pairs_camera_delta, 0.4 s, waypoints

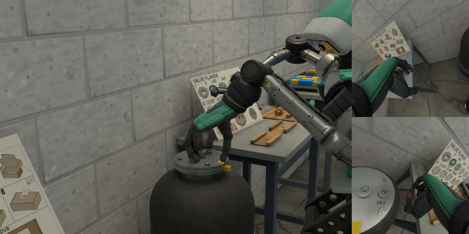R 173 45 1593, 3 97 26, -49 -21 85, 11, tips 18 29 107, 18 63 108, 7 45 63, -10 43 56, -22 41 51. L 80 91 960, 4 96 26, 98 2 -20, 44, tips 15 -17 125, 24 -76 125, 6 -77 125, -10 -40 66, -22 -39 60. Base. Camera 567, -3 -97 -26

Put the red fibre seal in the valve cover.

R: position x=+1 y=+0 z=+1 rotation rx=-0.1 ry=+0.0 rz=+0.1 grip=-11 thumb thumb_x=+0 thumb_y=+4 thumb_z=-2 index index_x=+1 index_y=-5 index_z=-2 middle middle_x=+0 middle_y=+0 middle_z=+0 ring ring_x=+0 ring_y=-1 ring_z=+1 little little_x=+0 little_y=+0 little_z=+0 | L: position x=+1 y=-1 z=+1 rotation rx=-0.1 ry=+0.0 rz=+0.0 grip=-1 thumb thumb_x=+0 thumb_y=+0 thumb_z=+0 ring ring_x=+0 ring_y=+0 ring_z=+0 little little_x=+0 little_y=+0 little_z=-1 | base forward=+3 left=+45 turn_left=+1.7
